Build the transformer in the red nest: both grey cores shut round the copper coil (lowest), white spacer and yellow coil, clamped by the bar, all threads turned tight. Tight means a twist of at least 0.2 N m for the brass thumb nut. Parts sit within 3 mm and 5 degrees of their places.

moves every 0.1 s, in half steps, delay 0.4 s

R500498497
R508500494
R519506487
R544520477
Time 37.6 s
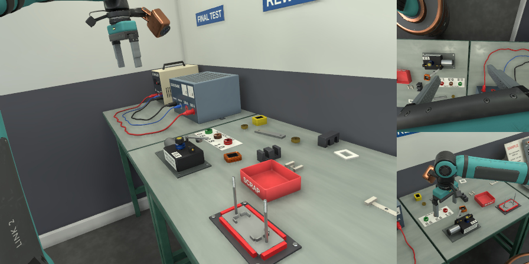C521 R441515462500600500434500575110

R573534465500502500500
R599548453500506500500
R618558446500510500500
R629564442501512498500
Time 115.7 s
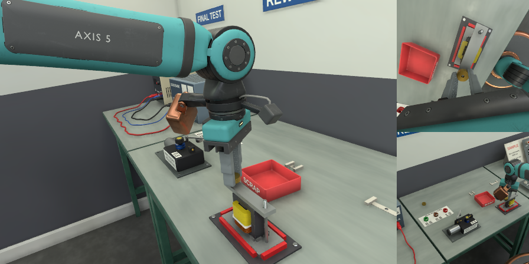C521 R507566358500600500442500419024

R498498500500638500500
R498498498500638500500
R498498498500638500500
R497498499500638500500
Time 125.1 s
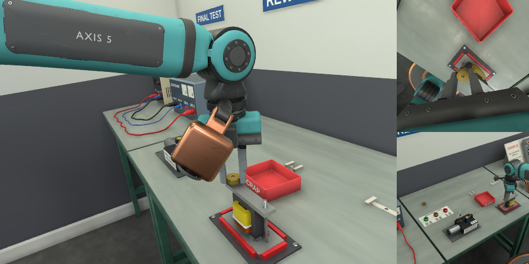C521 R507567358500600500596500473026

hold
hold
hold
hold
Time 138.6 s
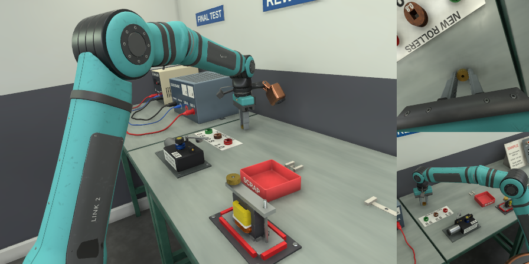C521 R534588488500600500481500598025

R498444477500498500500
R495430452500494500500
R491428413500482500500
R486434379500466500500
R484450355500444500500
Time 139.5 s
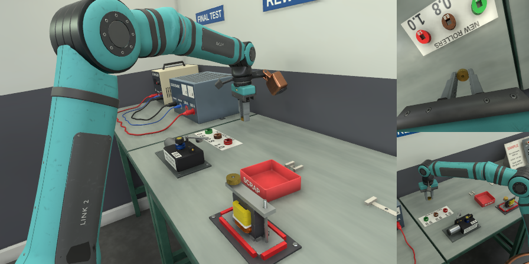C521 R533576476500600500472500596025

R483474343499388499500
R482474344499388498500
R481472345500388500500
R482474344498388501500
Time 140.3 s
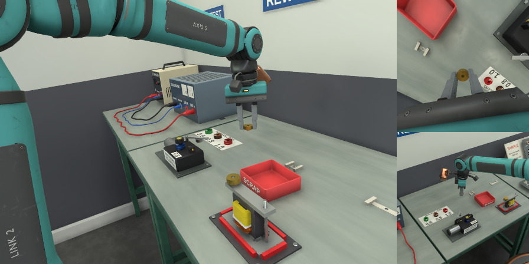C521 R527566424501600500401501514025

R482474344497388501500
R481474344497390500500
R483474346497392500500
R483474349497406499500
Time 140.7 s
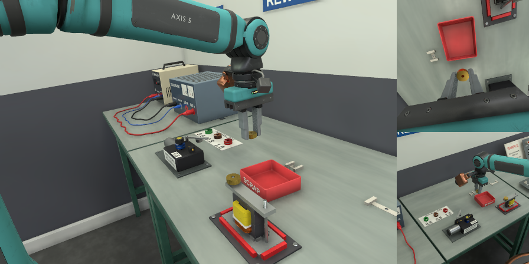C521 R524562398501600501414501450025

R483474353498422501500
R485478366498442500500
R488482381498460500500
R489488402498478500500
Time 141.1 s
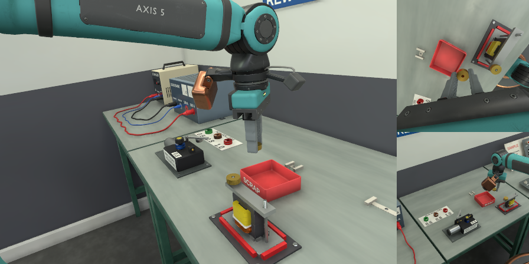C521 R521558372501600501462501407025

R492496422498488500500
R494504448
R498508470
R499506486
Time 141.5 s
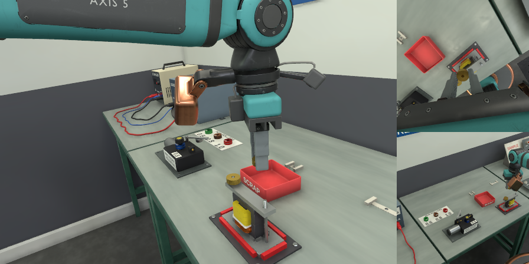C521 R519555348500600502501502400025

hold
hold
hold
hold
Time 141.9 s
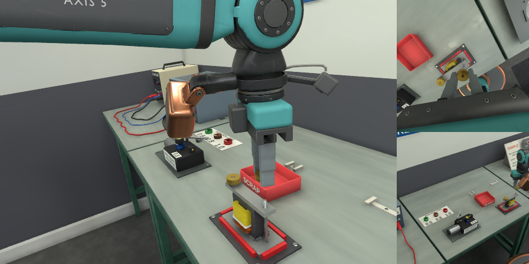C521 R518555338500600501506501400025

hold
R498498500
R496498502
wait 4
R498508500
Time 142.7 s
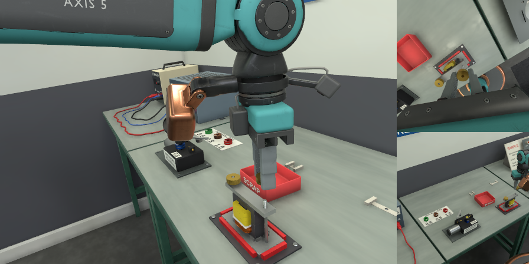C521 R518556338500600501506501400025

R498518500
R498528500
R498534498
R498532498
R498526498
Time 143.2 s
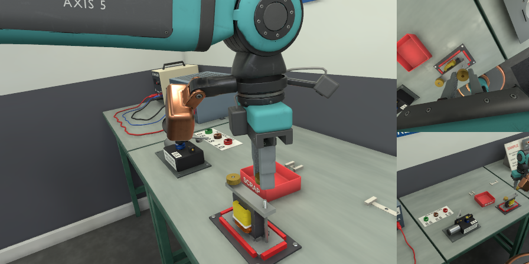C521 R517556338500600501506501400025

R500522500
R498520500
R498518500
R498512500
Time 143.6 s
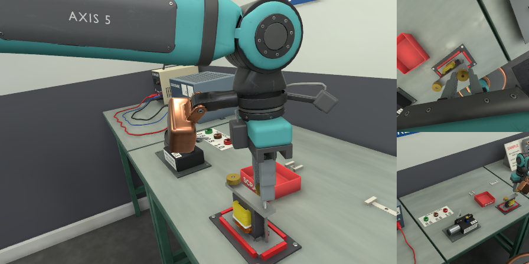C521 R517561338500600501506501400025

hold
hold
R498500500500546500500
R498500500500590500500
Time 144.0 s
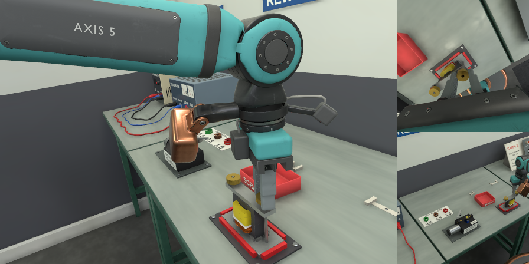C521 R517565338500600501506501400025

R498500500500624500500
R498500500500634500500
R500500500500638500500
R500500500500640500500
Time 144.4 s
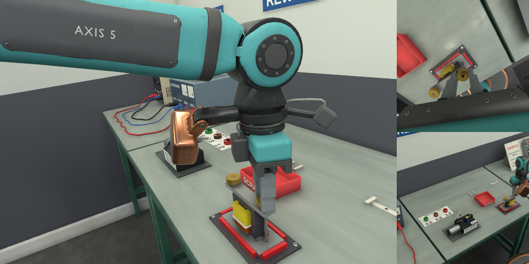C521 R517566338500600501500501400025

R499500499500640500500
R498500499500640500500
R498500499500638500500
R498500500500638500500
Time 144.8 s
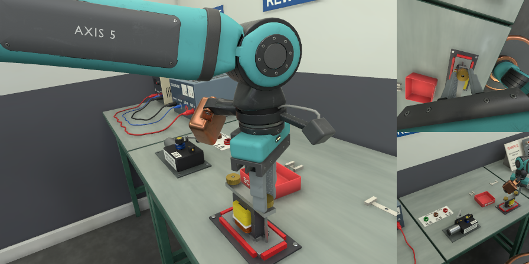C521 R518566338500600500432500426025

R500500500500638500500
R500500498500638500500
R499500498500638500500
R499500498500638500500
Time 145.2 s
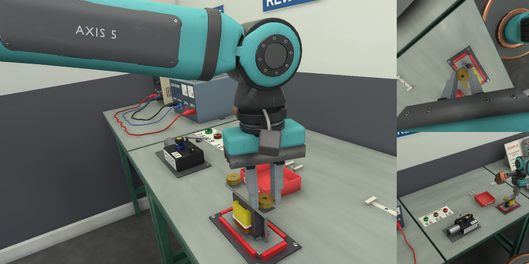C521 R518566338500600500400500499025

R499500499500638500500
R498500499500638500500
R498500499500638500500
R498500498500640500500
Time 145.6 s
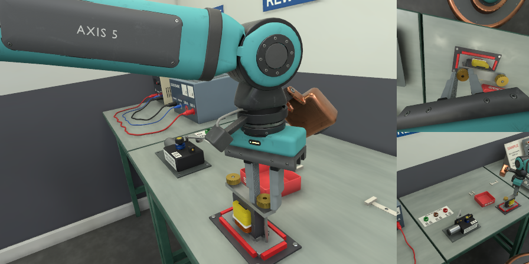C521 R518566338500600500430500572025

R498500498500640500500
R498500499500638500500
R497500499500638500500
R499500498500638500500
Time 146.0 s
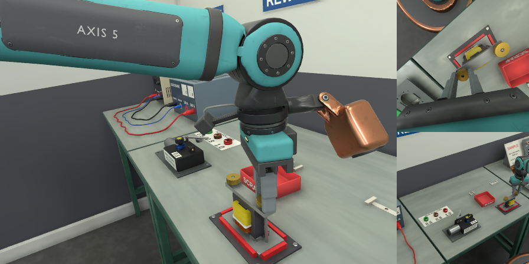C521 R518566338500600500504500600025

R498500499500638500500
R498500499500638500500
R498500499500638500500
R498500500500638500500
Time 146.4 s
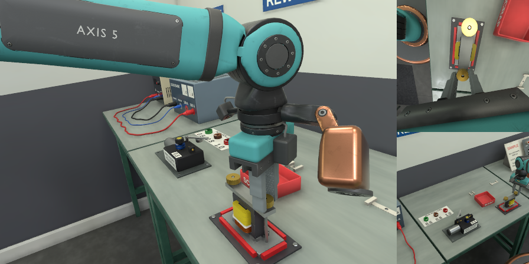C521 R518566338500600500576500565025

R498500500500638500500
R497500499500638500500
R497500499500626500500
R499500498500600500500
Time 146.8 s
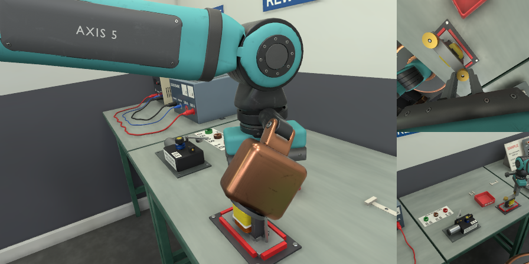C521 R518566338500600500599500490025

R498500499500568500510
R498500499500536500500
hold
hold
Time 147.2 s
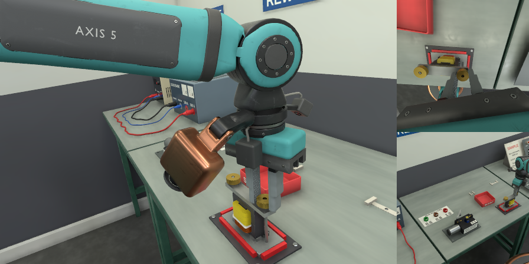C521 R517566338500600500562500422025

hold
hold
R498498499501456498500
R498498499501410498500
